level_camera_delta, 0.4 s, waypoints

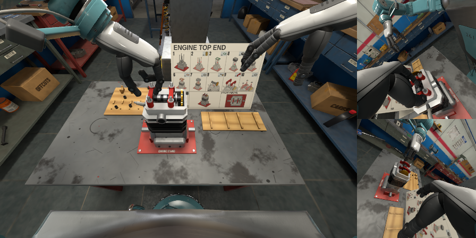R 217 168 251, 0 100 0, -86 0 50, 96, tips 16 -12 123, 21 105 124, 4 106 126. L -77 203 229, -2 100 -4, -99 -2 -17, 17, tips 15 -23 124, 15 -66 125, 6 -43 74. Base. Head 0 55. Camera 497, 0 82 57, 100 0 0

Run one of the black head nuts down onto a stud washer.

R499500500500500501499t500500501i500501500m500500500 L500500500501500499497t500497500i500500501m500500500 B500500500 E499500
